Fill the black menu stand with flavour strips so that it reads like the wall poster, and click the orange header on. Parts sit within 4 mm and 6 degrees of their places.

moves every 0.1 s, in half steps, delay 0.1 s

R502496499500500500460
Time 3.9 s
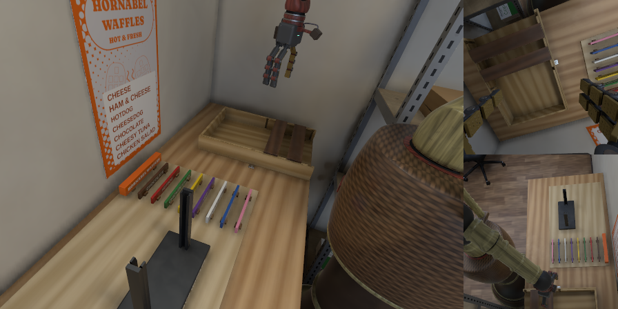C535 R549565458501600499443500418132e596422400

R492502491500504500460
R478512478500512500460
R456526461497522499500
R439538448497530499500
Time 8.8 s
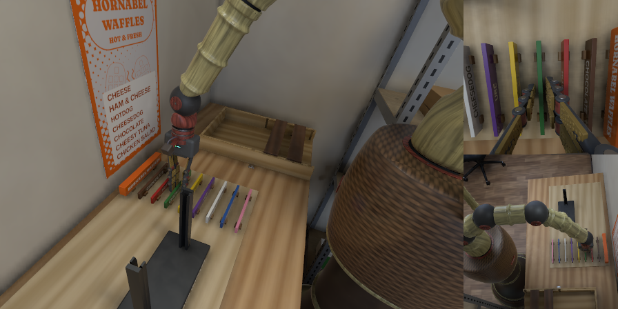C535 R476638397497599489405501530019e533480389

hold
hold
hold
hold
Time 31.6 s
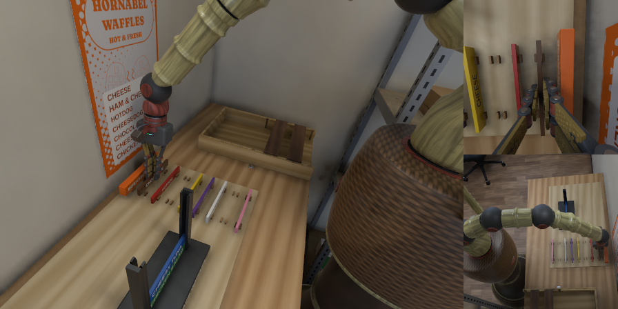C535 R455634403497599489405500530007e529488390

R523410437
R529410424
R532414418
R533420415
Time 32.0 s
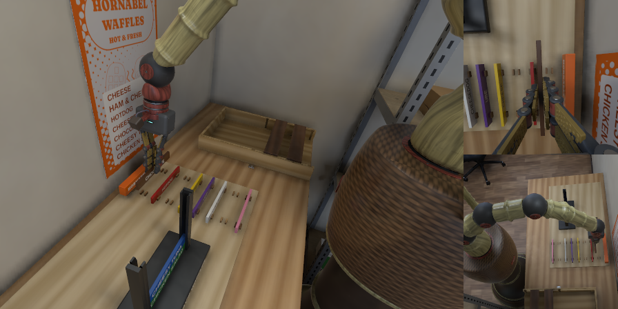C535 R459617392496599490405499530007e533471382

R532422413
R533426410
R533428408
R534430405
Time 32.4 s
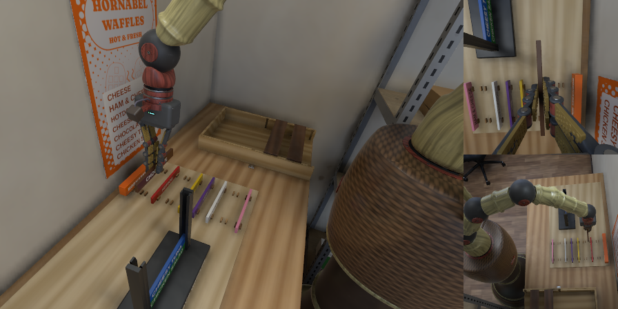C535 R465602375496599490405499530007e540456372

R536432404
R536434404497500499500
R537438403
R536442401
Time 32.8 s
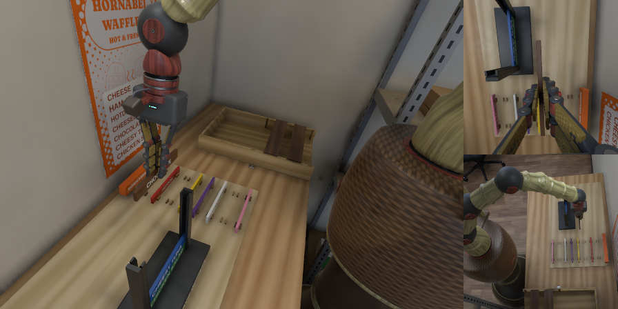C535 R472589355496599490405500530007e549444361

R537448398
R536458397
R535474402
R527498425
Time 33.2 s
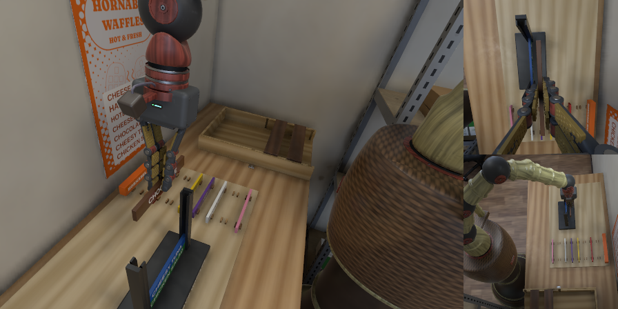C535 R479579335496599489405500530007e557436351

R517516455
R509518480
R504506495497500499500
hold
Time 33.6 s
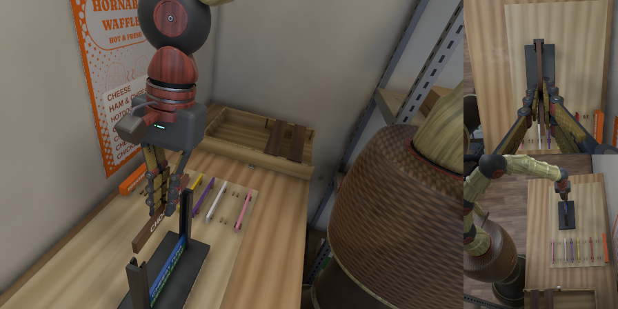C535 R482581324497599489405500530007e557437346

hold
hold
hold
R503512501
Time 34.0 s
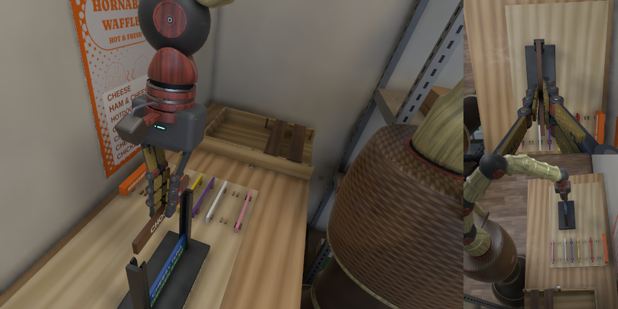C535 R482581324497599488405501530007e557437346

R501528502
R504536502
R501532502501500502500
R503536501
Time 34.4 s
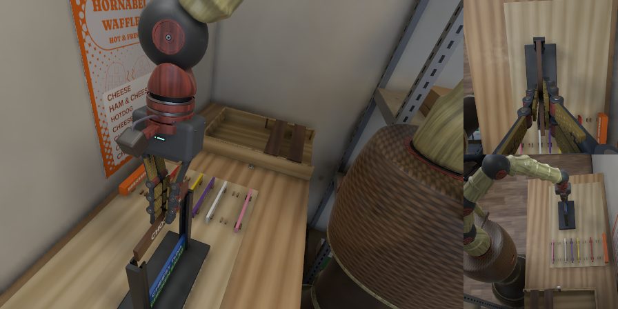C535 R482586324497599488405501530007e555440346

R504546500
R504562500
R503576501
R503586501
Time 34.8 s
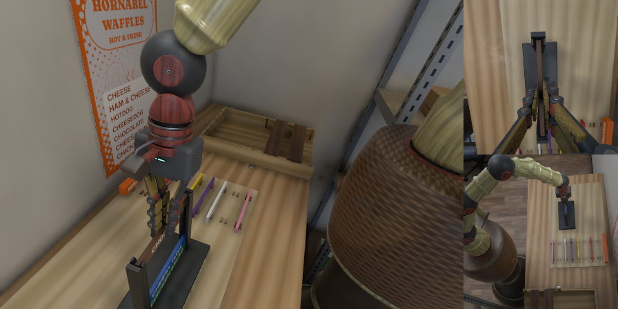C535 R482596324497599489405501530007e550445344

R501584502
R503574501
R504560502
R504544502
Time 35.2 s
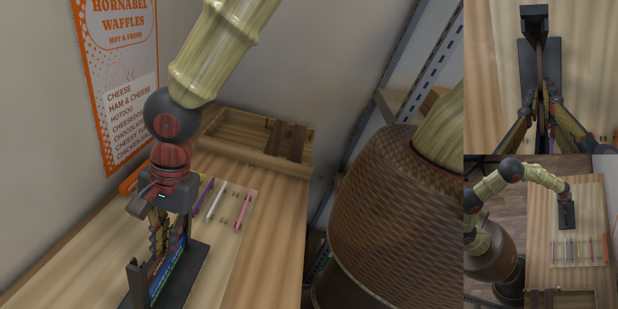C535 R482614324497599489405501530007e542457343

R503528501500500500512
R503512501
R503502501
hold
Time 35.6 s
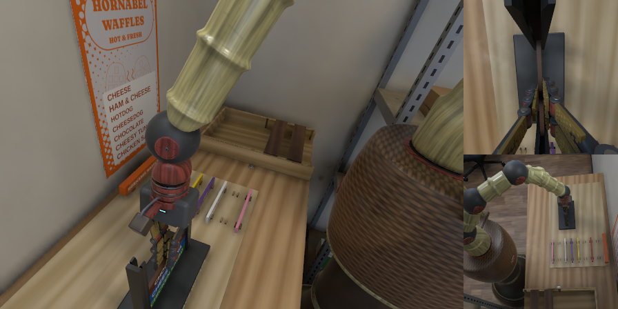C535 R482621324498599489405501530008e540463342

hold
hold
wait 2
R503472501
R503446501
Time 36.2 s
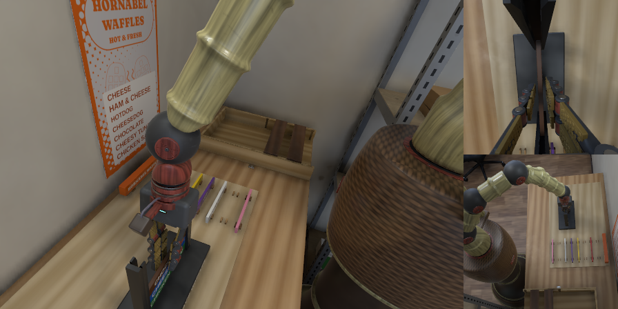C535 R482621324497599489405501530019e539463342

R502414499
R505398501
R503384505
R508384514
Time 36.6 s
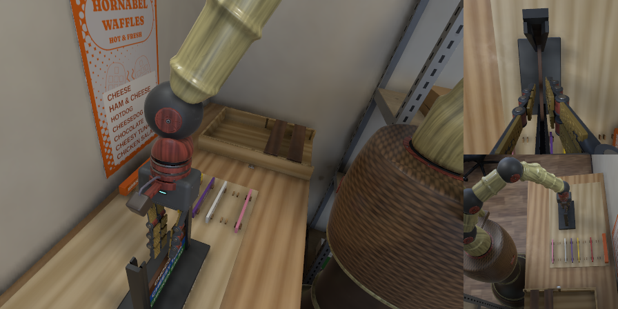C535 R482607324497599489405500530019e545452344

R516392530
R521402550
R533428574
R539454593
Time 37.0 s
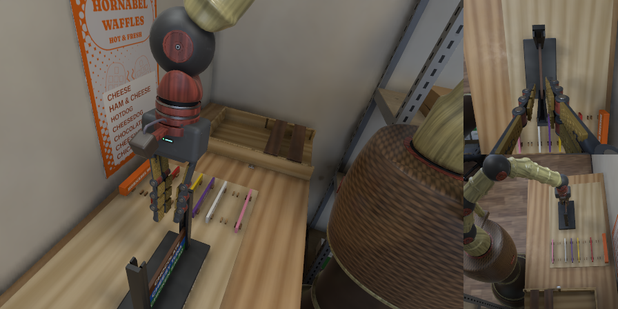C535 R484586329497599489405500530019e556438348

R545488602
R544510604
R542532601
R540544597
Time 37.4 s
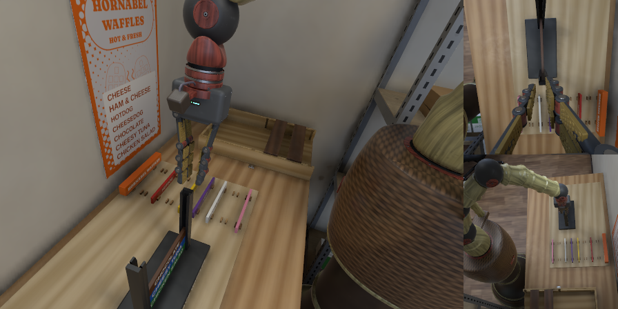C535 R492582349497599488405501530019e563432358

R541556592
R539562588
R535568582
R532574576
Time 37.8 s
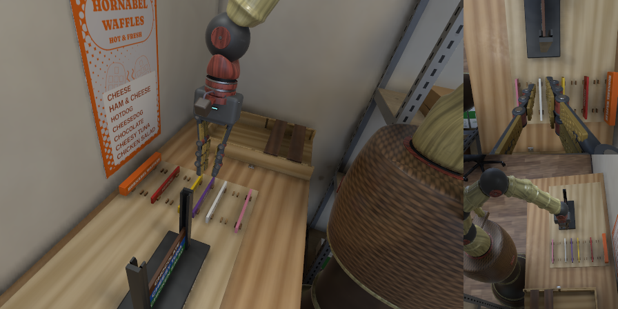C535 R499593367497599488405501530019e560437369

R531584570
R528588562
R524592551
R518590538
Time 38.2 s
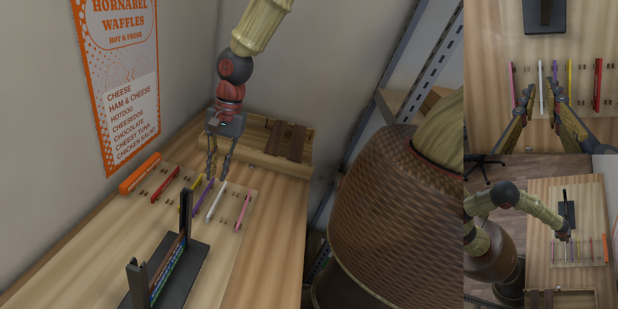C535 R505610382498599488405501530019e554447379

R512576523
R509554511
R505526504
hold
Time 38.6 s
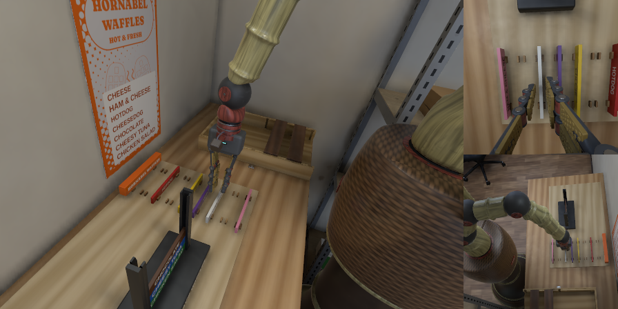C535 R507626387498599488405501530019e548459384

hold
hold
hold
R500514500
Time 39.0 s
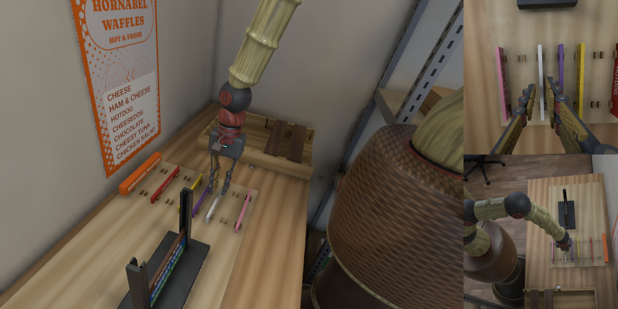C535 R508627387497599489405501530019e547460384

R500530500
R503540498
R503538501
R504534500
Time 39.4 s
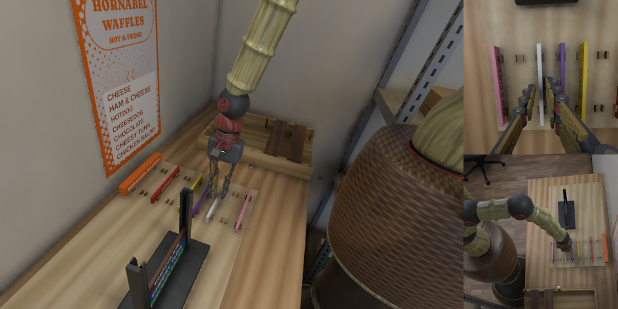C535 R507632387498599489405501530019e545465385

R504526500
R503510501
hold
hold
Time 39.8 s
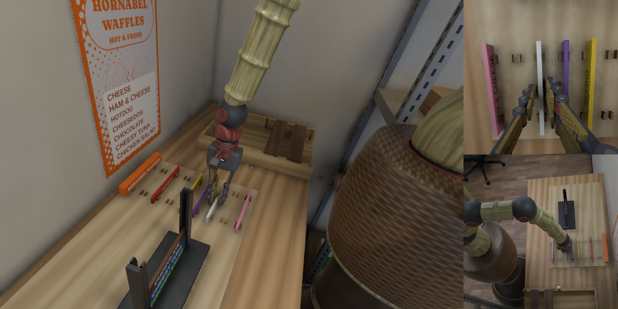C535 R508638387498599489405501530019e543470385

R503496501501500502481
hold
hold
hold
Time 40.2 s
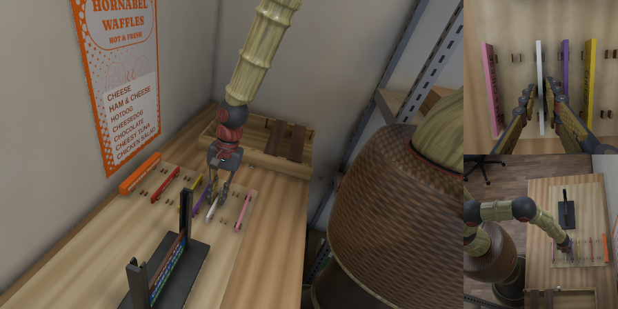C535 R507638387497599489405500530019e543470385

hold
hold
hold
hold
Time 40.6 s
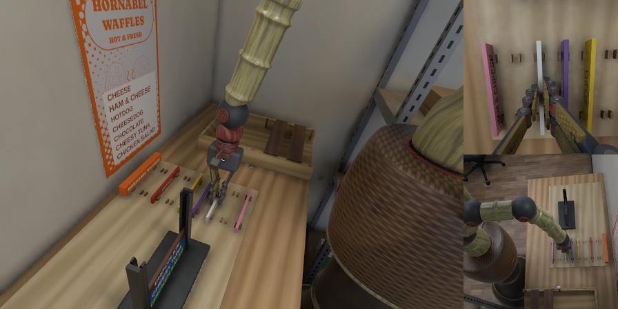C535 R507638387497599489405500530008e543470385

hold
hold
hold
hold
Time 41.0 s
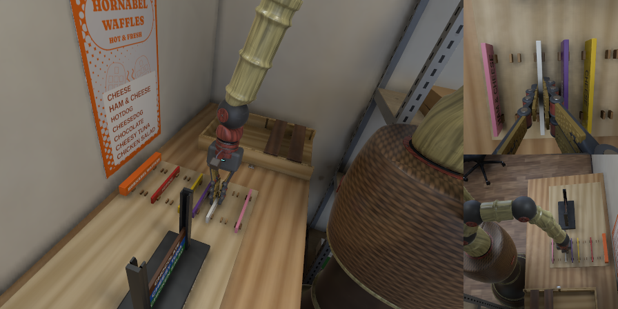C535 R507638387497599489405500530007e543470385

R502484499
R502468499
R502450499
R503436498
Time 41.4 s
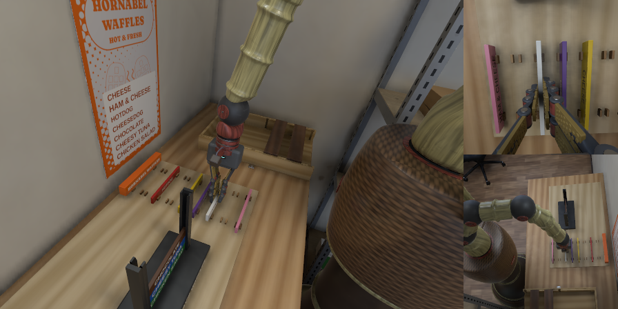C535 R507635387497599489405500530007e544468385

R501416497
R500398493
R497388488
R495386480
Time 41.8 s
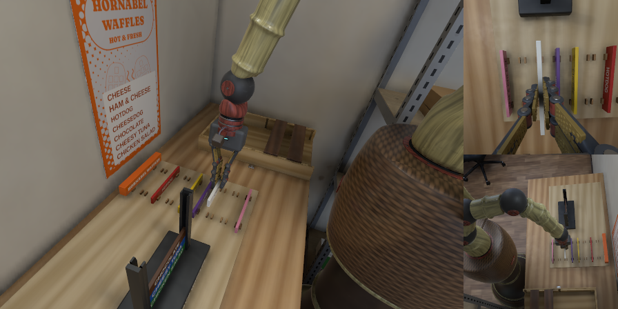C535 R507618386496599490405499530007e550455382

R491388473
R488390465
R485396455
R481400446
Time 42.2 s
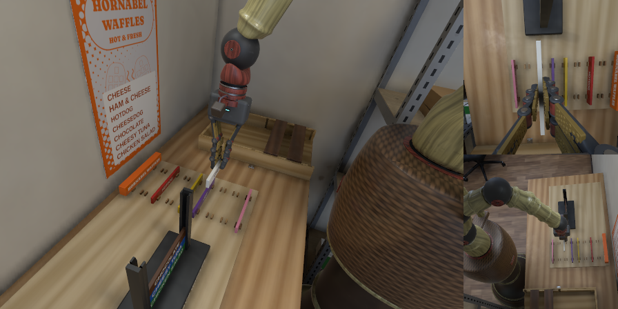C535 R505596380496599490405500530007e560439376

R475410436
R473420423
R469434414
R465446407
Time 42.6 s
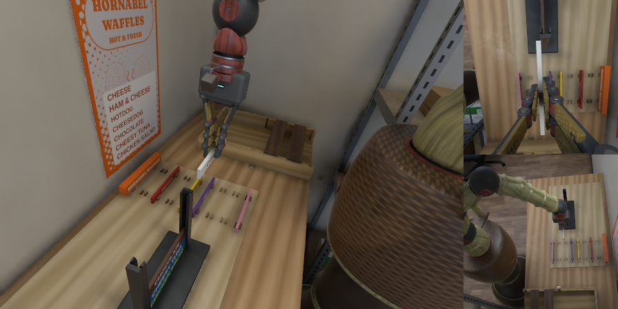C535 R499579366497599490405500530007e568429368

R464464401
R462478397
R462494397
R462506397
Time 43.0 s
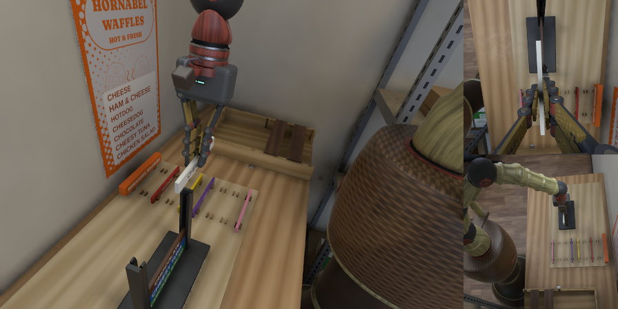C535 R491573346497599490405500530007e567428358

R465520402
R468528412497500502500
R477532434
R485530460
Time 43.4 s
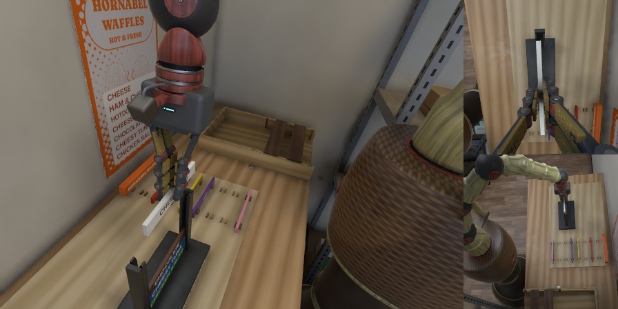C535 R484578327497599490405501530007e561433349

R496518481
R502504496498502501500
R504496502
hold
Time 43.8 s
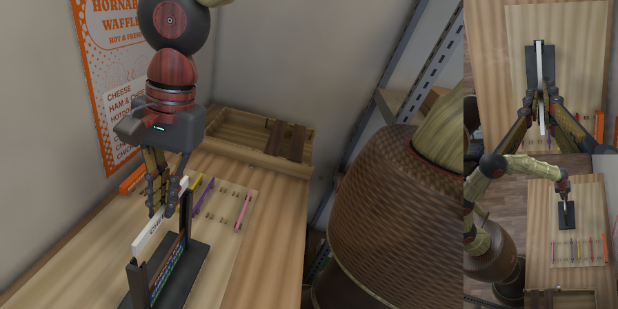C535 R482581324497599489405500531007e558437346

R503498501
hold
hold
R503498501
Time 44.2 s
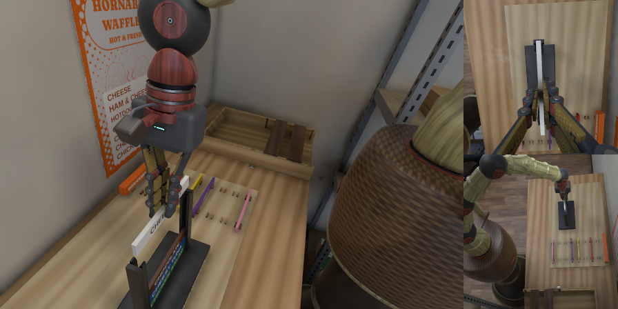C535 R482581324497599489405500531007e557437346

hold
hold
hold
R503512501
R504526502
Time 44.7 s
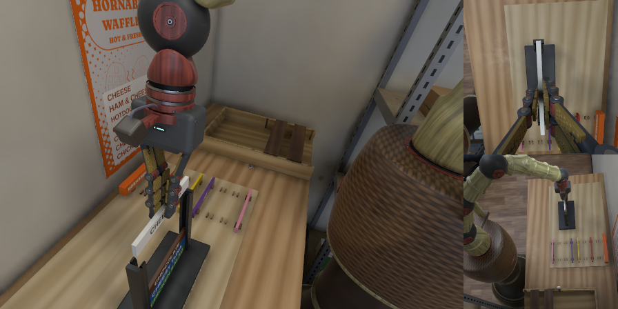C535 R482582324497599489405500531007e557437346

R504536502
R501534502
R503542501
R503556501
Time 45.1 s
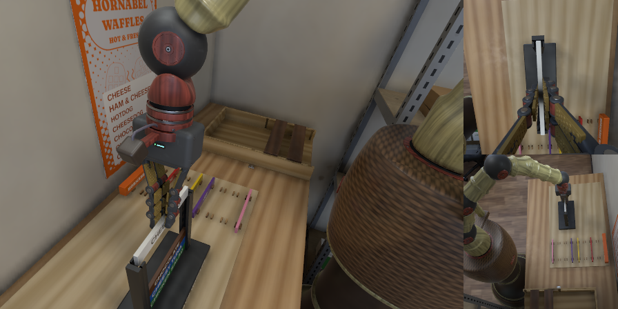C535 R482589324497599489405501531007e554441345

R503570501
R503580501
R503578501
R503566501
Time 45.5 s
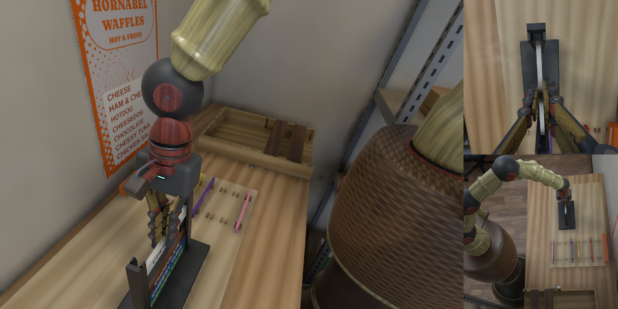C535 R482605324497599489405501531007e547450344

R503546501
R503530501500500500512
R503514501
hold
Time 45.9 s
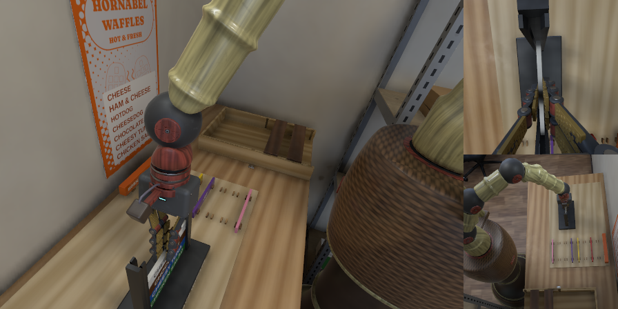C535 R482615324497599489405501531007e542457343

hold
hold
hold
hold
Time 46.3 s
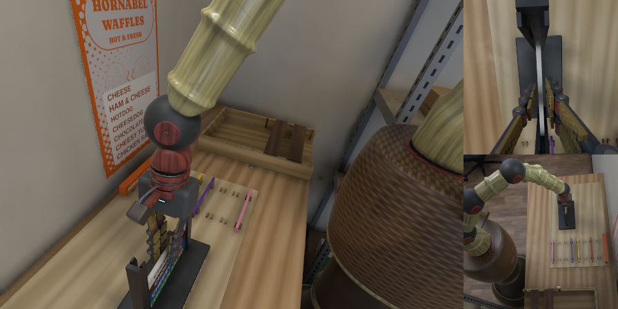C535 R482615324497599489405501531019e542458343

hold
hold
hold
R503494501
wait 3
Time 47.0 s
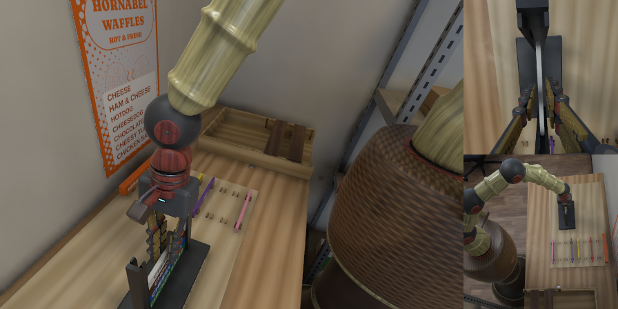C535 R482615324497599489405501531019e542458343

R503474501
R503448501
R501416502
R506400506
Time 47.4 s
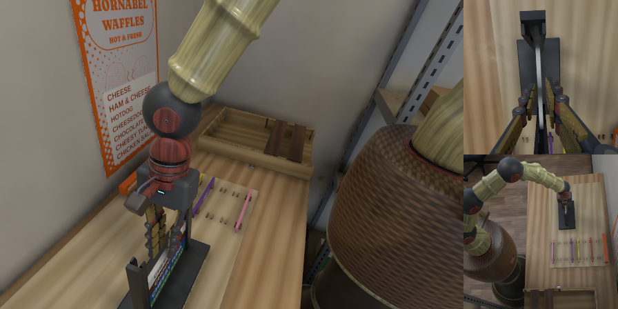C535 R482608324497599489405500531019e544454343

R500390516
R498394532
R490410557
R486432581
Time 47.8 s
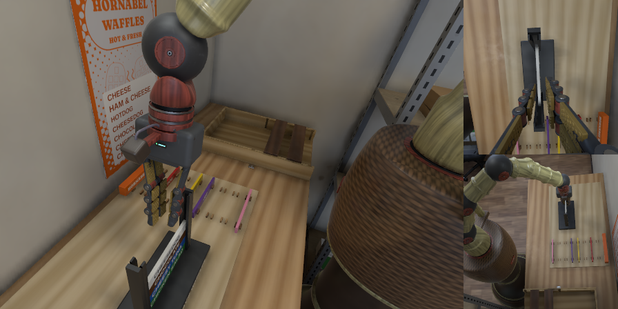C535 R481588328497599489405500531019e553442347

R481466600
R479494606
R482520606
R480532603
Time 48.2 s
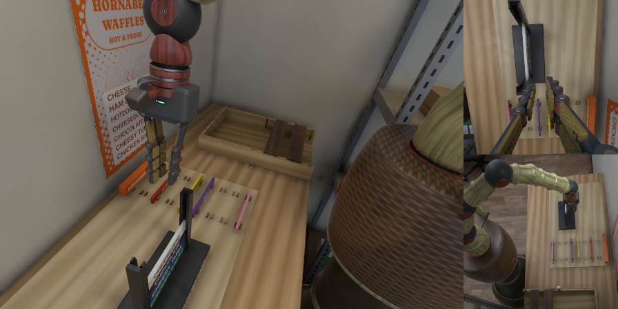C535 R477583348497599488405501531019e554438357

R483544599
R483550596
R484554594
R485558591
